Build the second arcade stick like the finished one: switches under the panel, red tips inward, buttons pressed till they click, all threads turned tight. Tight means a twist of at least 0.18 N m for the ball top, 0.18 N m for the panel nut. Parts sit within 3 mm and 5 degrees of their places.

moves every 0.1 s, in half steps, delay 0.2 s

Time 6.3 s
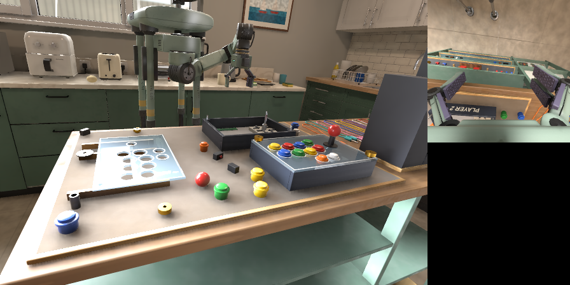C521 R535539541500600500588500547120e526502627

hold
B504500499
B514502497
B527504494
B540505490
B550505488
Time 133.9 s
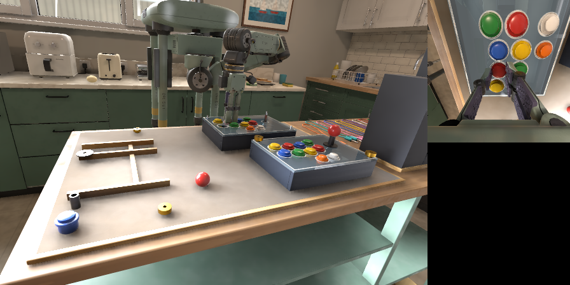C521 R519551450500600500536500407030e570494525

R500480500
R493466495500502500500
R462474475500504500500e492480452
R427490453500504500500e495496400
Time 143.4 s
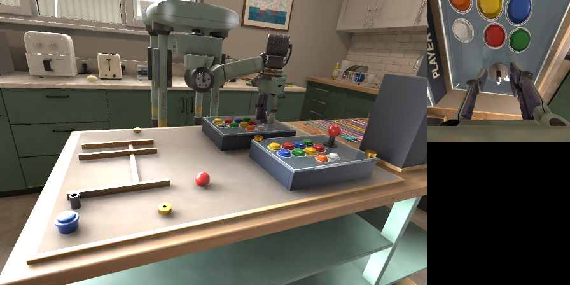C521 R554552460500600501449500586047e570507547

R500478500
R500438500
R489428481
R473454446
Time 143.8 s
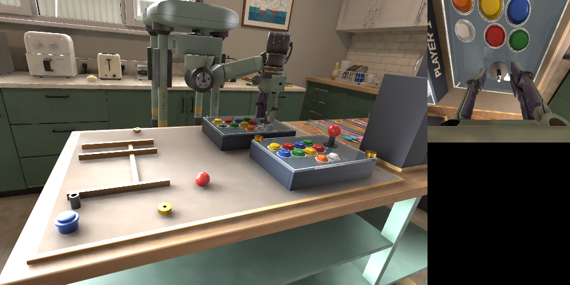C521 R554549460500600501449500586047e570506547

R461486416
R453506402
R451512397
R449512394
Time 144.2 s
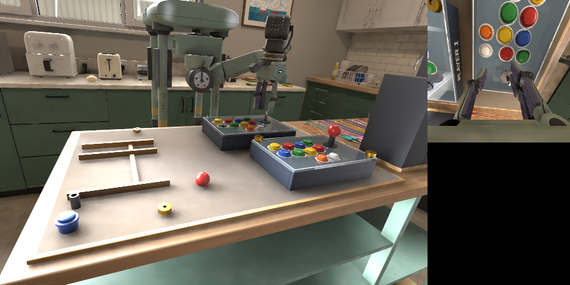C521 R547541444500600501449499586047e571497529

R449510394
R449510394
R448510392
R448512392
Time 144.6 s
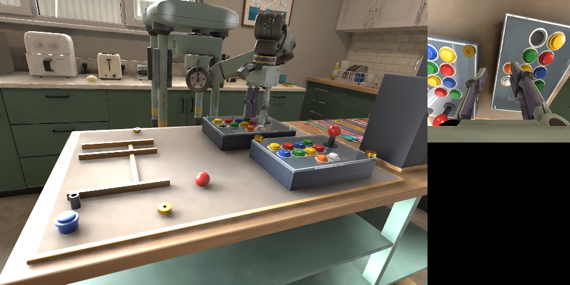C521 R537543424500600501449499586047e570495509

R451514394
R451516394
R449518394
R449520394
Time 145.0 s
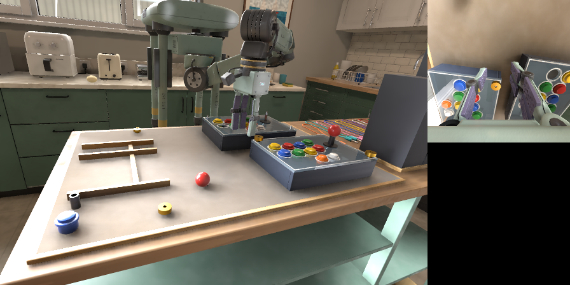C521 R526545400500600502449499586047e563495484

R450522395
R450524393
R450526393
R451528394
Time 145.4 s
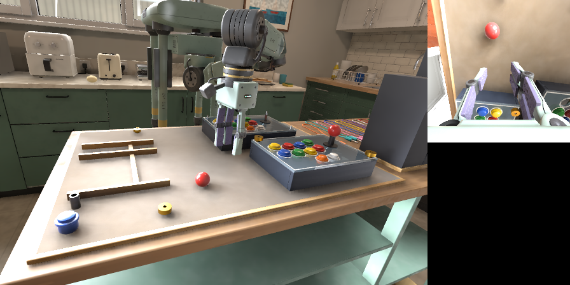C521 R515549377500600502449499586047e550498462

R454526404
R464522422
R477514449
R492508477
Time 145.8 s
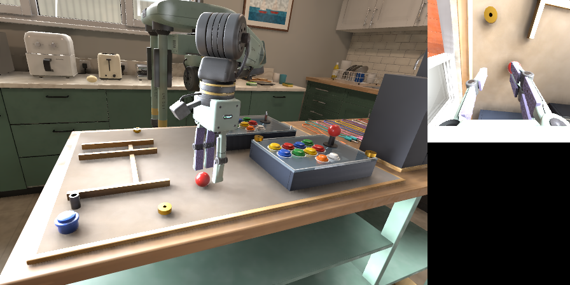C521 R504554356500600502449499586047e529505443

R501502493
hold
hold
B500499500
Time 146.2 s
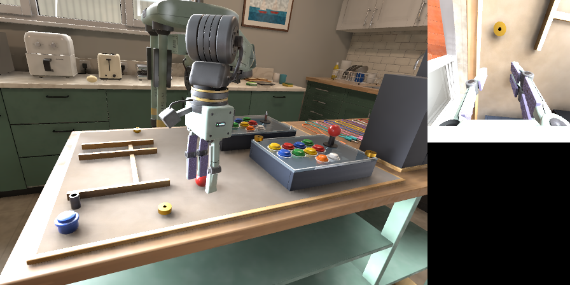C521 R502556351500600501449500586047e519507438

B500494500
B500488500
B500482500
B501477500
B501471500
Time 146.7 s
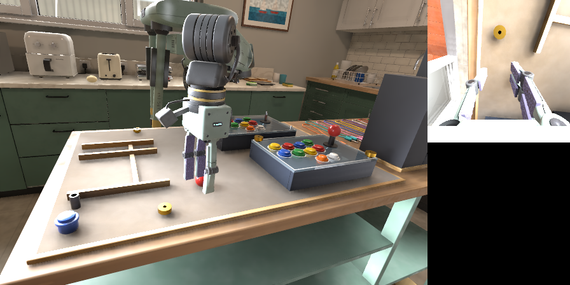C521 R500556350500600500449500586047e518507437

B501467499
B500464499
B500462500
B501460500
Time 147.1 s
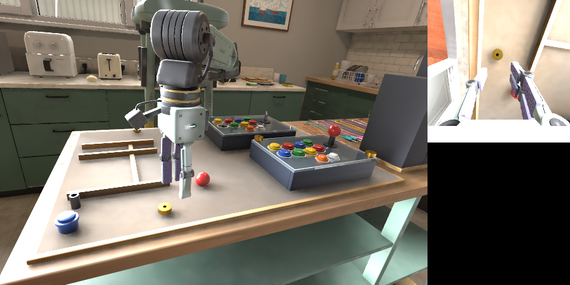C521 R489556345500600500449500586047e506507432

B501459499
B501460499
B501461500
B501463500
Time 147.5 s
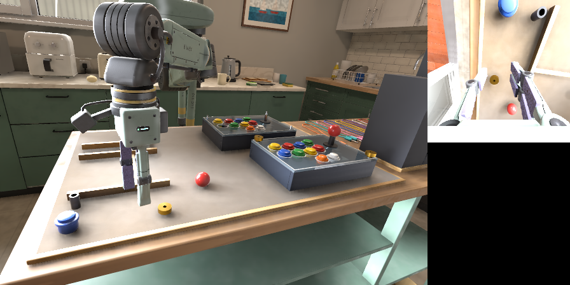C521 R470556337500600500450500586047e486507423

B501466500
B500471500
B500475500
B500479499
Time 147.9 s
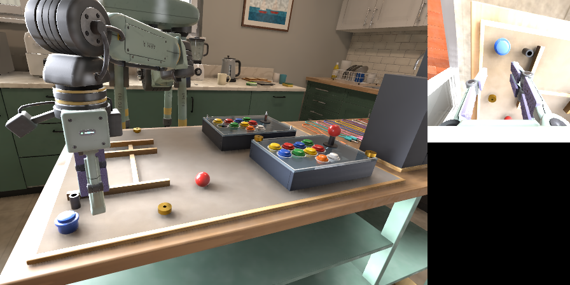C521 R457556331501600500449500586047e475507418

B501485499
B501492500
hold
hold
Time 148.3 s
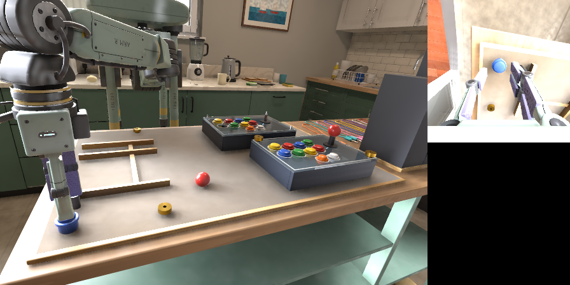C521 R448556327501600500450500586047e466507415

hold
hold
R499512503500500500486
R498524505
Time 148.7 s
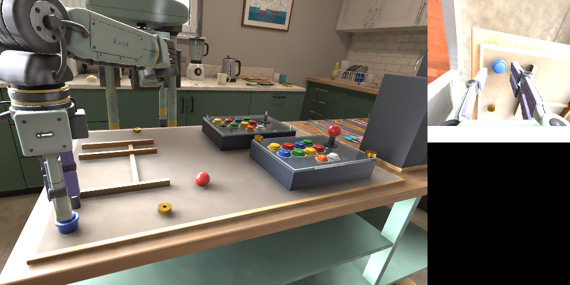C521 R448556327500600500449500586047e466507414

R499528503
R500522500
R500512500
R500504500
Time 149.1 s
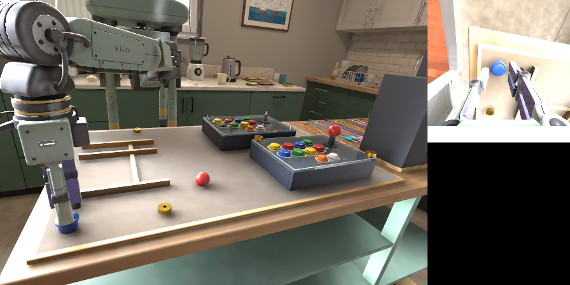C521 R448560328500600500449500586033e468509415

hold
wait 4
R501498502
hold
hold
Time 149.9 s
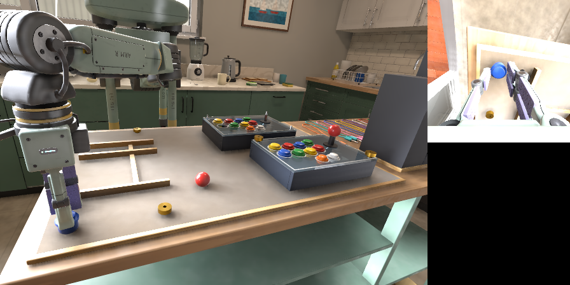C521 R448561328500600500450500586033e468510415

hold
R500502500500500500480
hold
hold
hold
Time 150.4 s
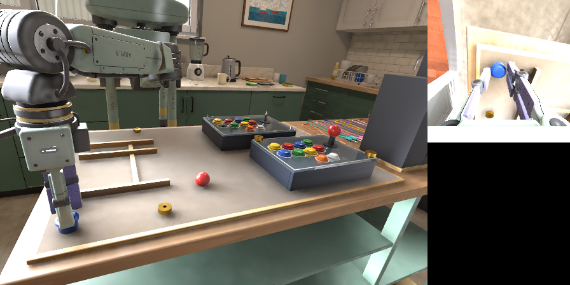C521 R448561328500600500450500586033e469510415

hold
hold
hold
hold
hold
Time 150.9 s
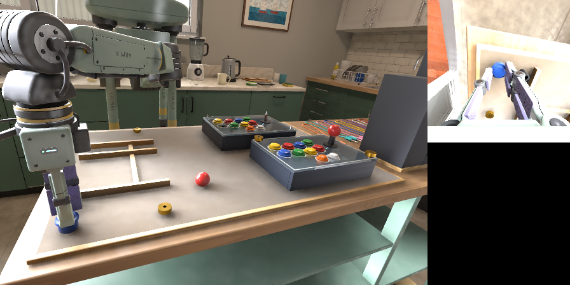C521 R448561328500600500449500586024e469510415

hold
hold
hold
R500496500
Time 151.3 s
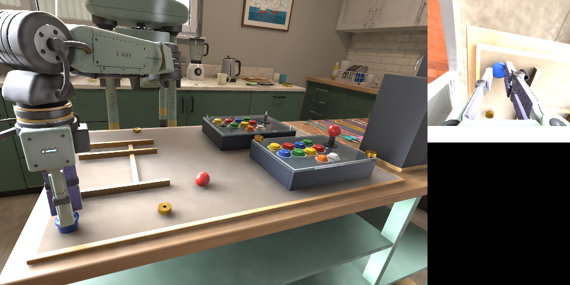C521 R448561328500600500450500586023e469510415

R500478500498500501500
R503460505
R522462536
R542474568501502502500
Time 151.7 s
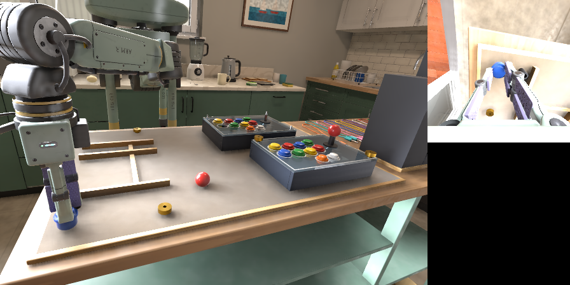C521 R448558328500600500450500586023e469509415

R557478592501504502500
R564476604501504502500
R565476606503504501500
R565480606
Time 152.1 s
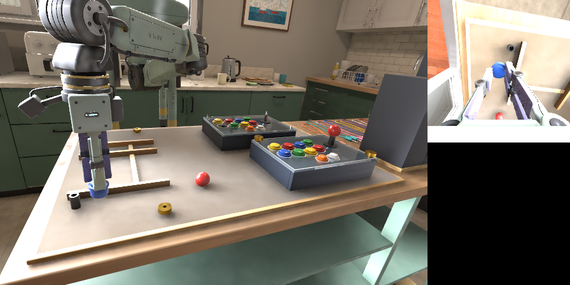C521 R458552343500600498451501587023e485503426

R567480609503504501500
R564480609
R562482605503504501500
R565486606503504501500
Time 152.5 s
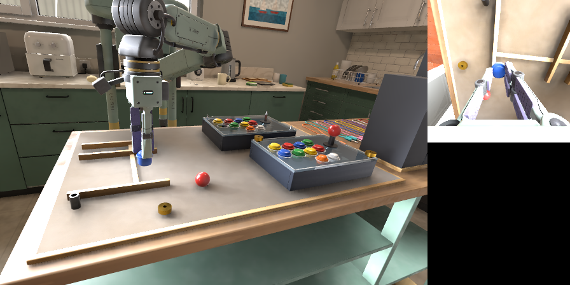C521 R472547367500600499454501589023e503498448

R567488609503504501500
R566490608
R566492608503504501500
R566494608
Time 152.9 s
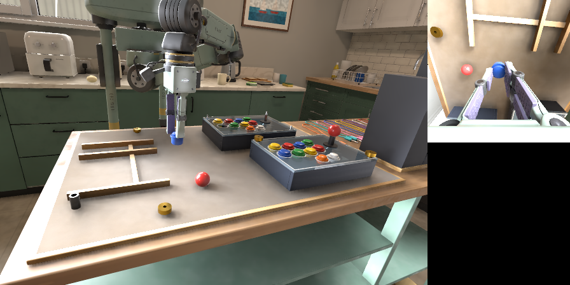C521 R487544393500600499456501590023e516496478

R567494609501504502500
R564496609
R567498609502504499500
R564498604502504499500
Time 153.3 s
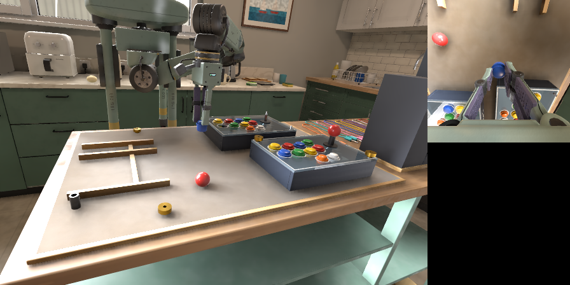C521 R500543413499600499458501591023e519499497

R552498588
R542500568503502501500e478496569
R524500539e483486539
R507500512
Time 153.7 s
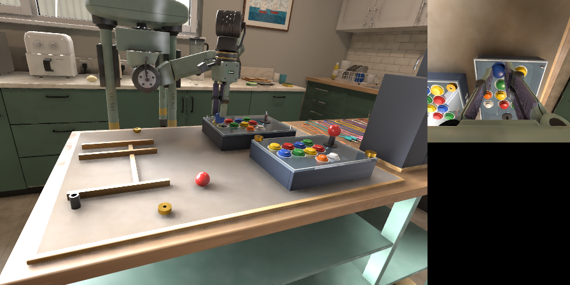C521 R512542434499600499460501592023e517504520

hold
hold
R500512500499500498500
R500524500
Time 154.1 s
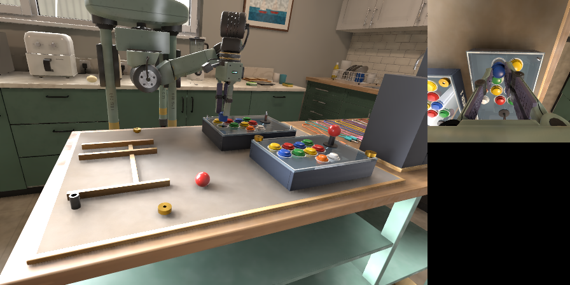C521 R514542437499600500461500592023e515502525

R500530500
R500528500
R500526500
R500528500
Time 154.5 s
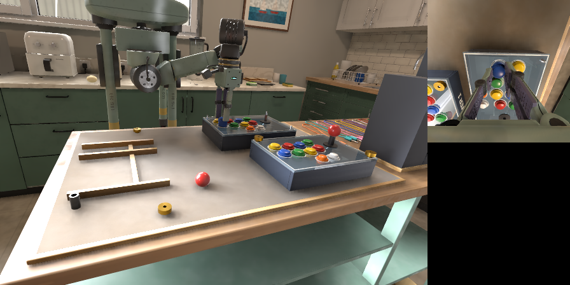C521 R514548437500600500461500592023e515504526

R502532499
R500530500
R499530498
R499528498
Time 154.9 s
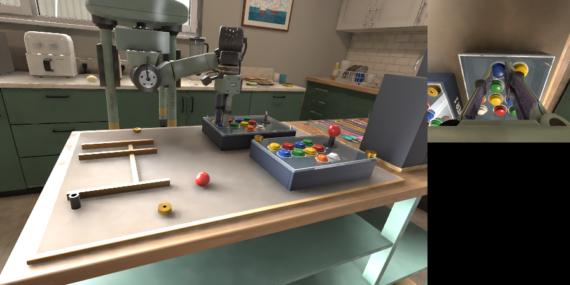C521 R514552438500600500461500592023e516507526

R499514498
R499500498
R499496498
hold
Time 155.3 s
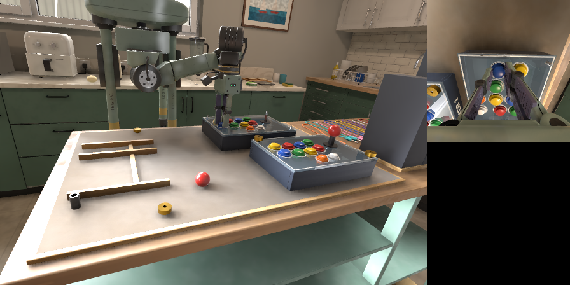C521 R514552438500600500461500592023e516507526

hold
R500496500500500500510
R500496500500500500508
R500498500
hold
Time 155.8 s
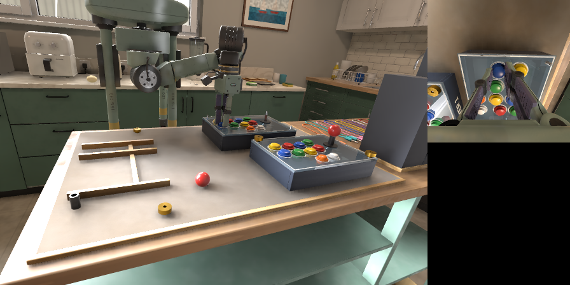C521 R514551437500600500461500592024e516507526

R500490500
R500472500
R489468483500492500500
R465482453500476500500
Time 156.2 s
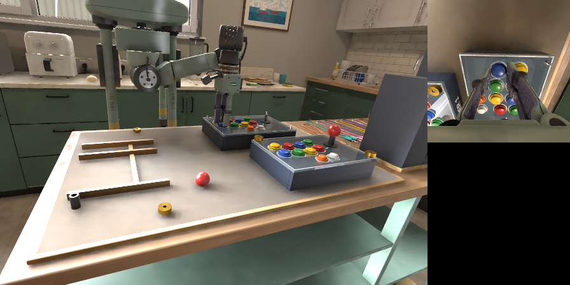C521 R514549437500600500461500592031e515505526

R445496425500464500500
R435498410500456500500
R431498408500454500500
R431500408500454500500e507488396
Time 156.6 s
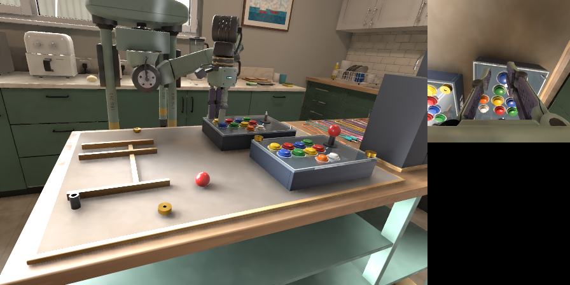C521 R507546428500600500447500585031e516500517

R430500406498454501500e507504391
R431504408498454501500e501512393
R430504406497452499500e488502390
R430508406499454498500e481504390
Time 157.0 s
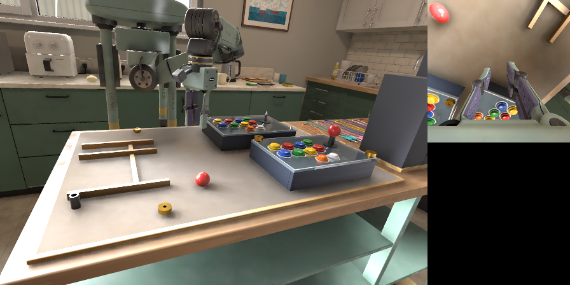C521 R492546408500600500421500561031e517495494

R430508406500454500500e476510390
R432512409498454501500e468508396
R430512406497452499500
R432514405497452499500
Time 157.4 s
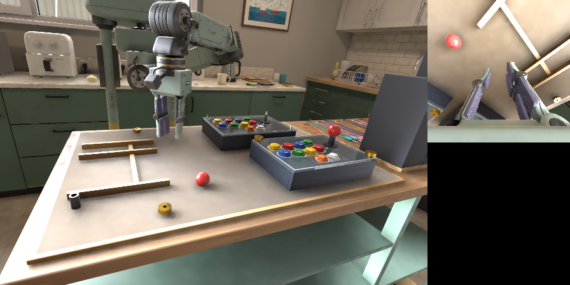C521 R477547387500600501405500531031e513496469

R433516407498454501500
R430518406498454501500
R434518408497456499500
R434520408497454499500
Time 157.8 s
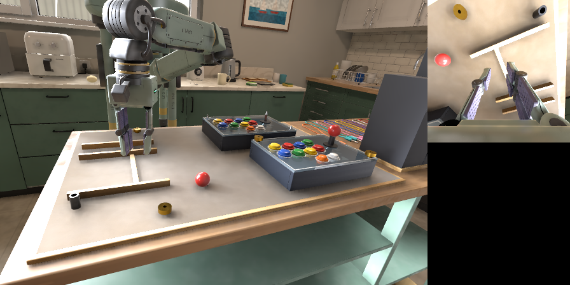C521 R462550367500600501400500495031e502496447

R438520415498458501500
R450518429498466501500
R467510452497476499500
R489504481
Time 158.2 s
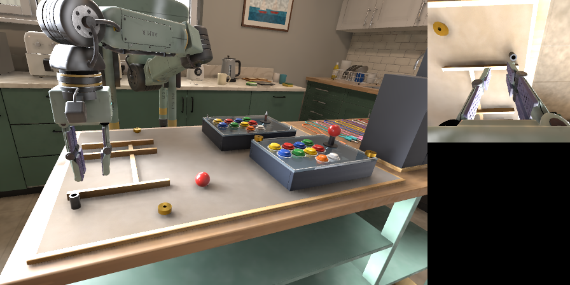C521 R448554347500600501407500463031e486499429

R500502496
hold
hold
R503516501500500500495
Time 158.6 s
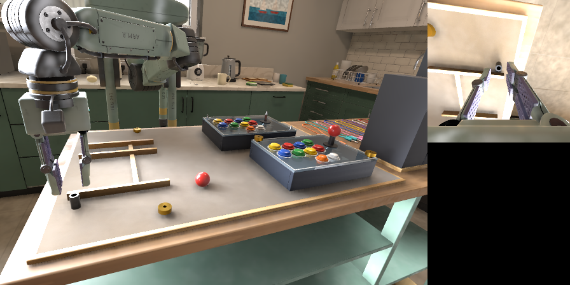C521 R443555341500600500412500453031e479500424

R503530501
R500536500
R499532498
R500522500
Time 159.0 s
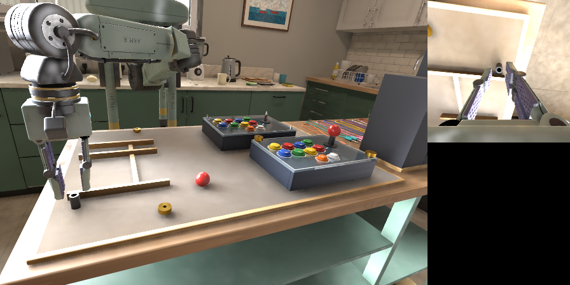C521 R443559341500600500412500453026e480501424

R500514500
R500506500
hold
hold
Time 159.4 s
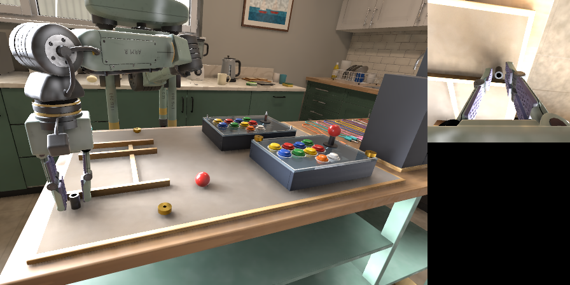C521 R443564341500600500412500453026e481504423

R500500500500500500481
hold
hold
hold
hold
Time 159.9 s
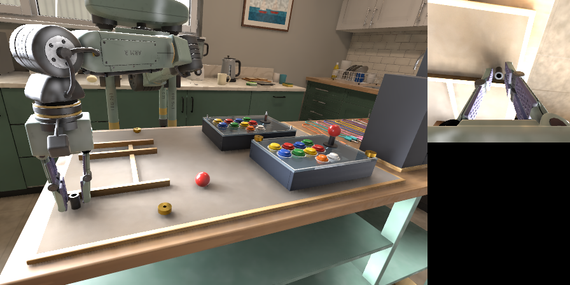C521 R443564341500600500412500453021e481504423

hold
hold
hold
hold
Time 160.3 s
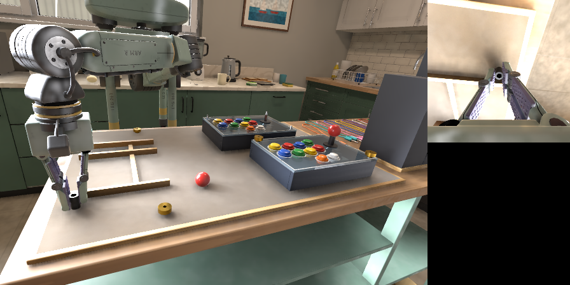C521 R443564341500600500412500453014e481504423

hold
R500488500
R500468500501500502500
R516460516
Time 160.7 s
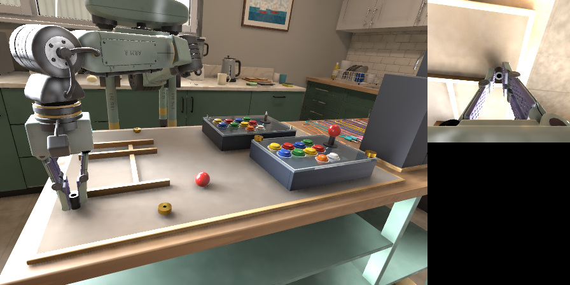C521 R443564341500600500412500453013e481503423

R542468543
R564476567
R576478581
R578476585e578502580
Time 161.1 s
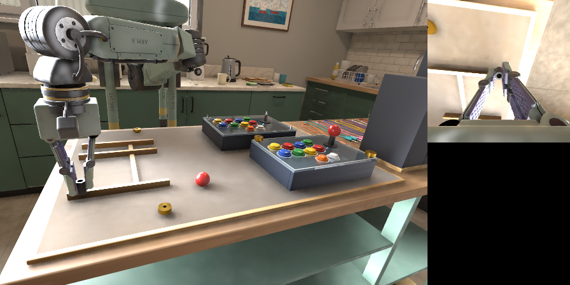C521 R447557345500600500412500453013e485500428

R583476589e577510586
R584478586e565500590
R581478586e554490594
R582478587e547492598
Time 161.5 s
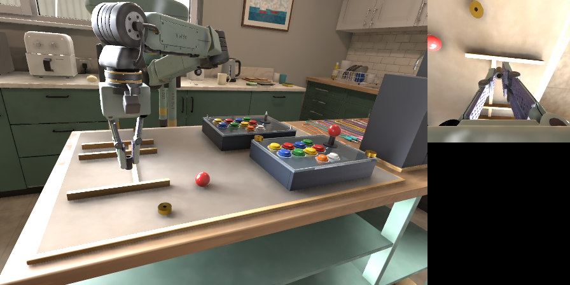C521 R464552364500600499412499453013e502498446

R582480587
R582480587
R583480589
R583482589
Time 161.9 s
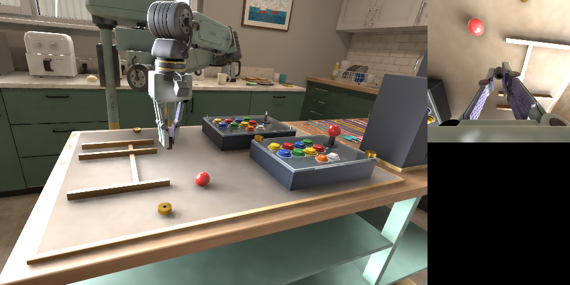C521 R484547385500600500412499453013e515496473

R586484590
R586486590
R583486589
R582488587
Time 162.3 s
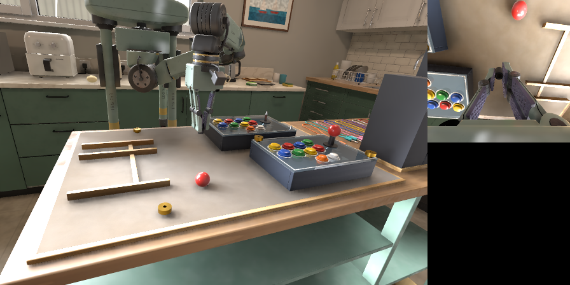C521 R500544402499600500412499453013e518497490

R581488586e490500585
R585490588e486500583
R583490589
R583492589
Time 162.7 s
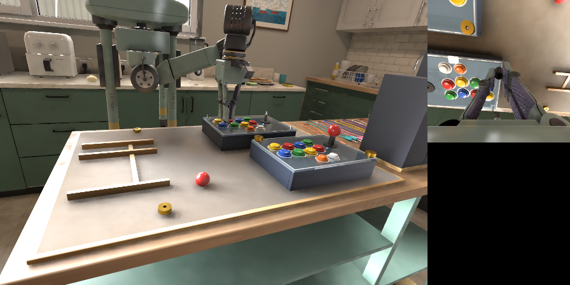C521 R520540424499600500412499453013e516498514

R581492586
R582492587
R583492589
R574494578
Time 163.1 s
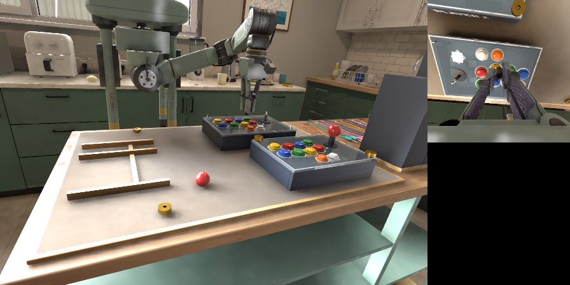C521 R536539441499600500412499453013e514500525

R561496565e484494529
R542498543e487490518
R516498516
R503500501
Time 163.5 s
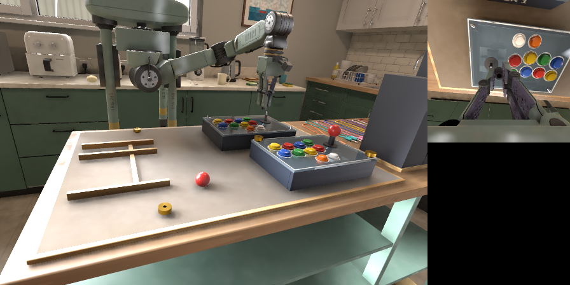C521 R552537458499600500412499453013e511502534

hold
hold
R500500500
R500502500
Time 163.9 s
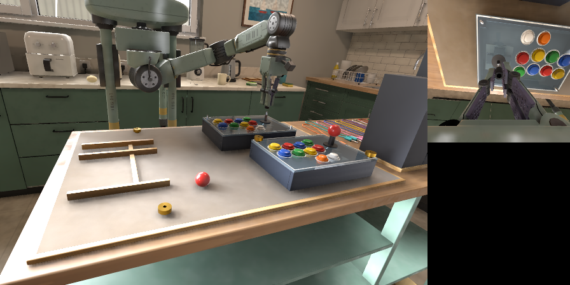C521 R554537461500600501412500453013e510501535

R503508496497500499500
R504514495
R504522498
R502526499
R500528500
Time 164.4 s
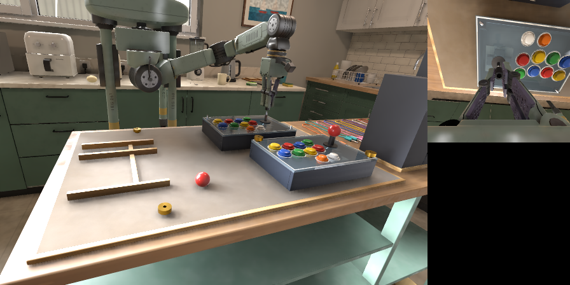C521 R555539460500600499412500453013e510502535

R500528500
R499530498
R499528498
R499520498
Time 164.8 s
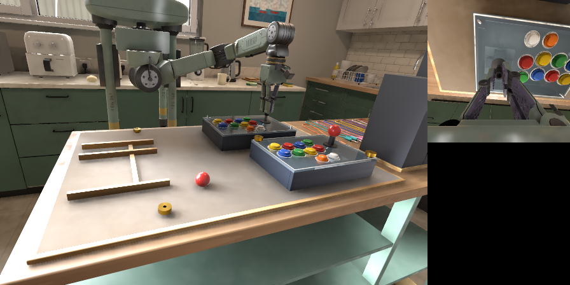C521 R555544460500600500412500453013e511505536

R501512497
hold
R501502497
hold
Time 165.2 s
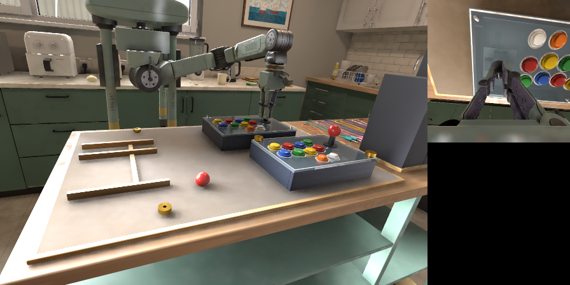C521 R555549460500600500412500453013e511507537

hold
R500500500
hold
hold
hold
R500500500500500500531
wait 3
